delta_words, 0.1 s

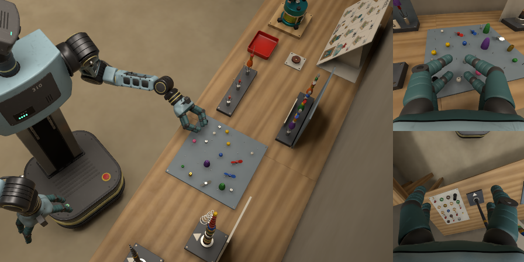R -374 1107 292, 0 100 0, 75 0 66, 112, tips 19 -66 131, 19 66 131, -19 66 131, -19 -66 131. L 78 1404 761, 68 38 -63, -68 0 -74, 21, tips 19 19 131, 19 -18 131, -19 -18 131, -19 19 131. Base. Camera 2239, 4 88 46, 100 -5 0

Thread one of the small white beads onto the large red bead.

R right 0 L down 4 open 1t500500500i500500500m500500500r500500500 B500500500
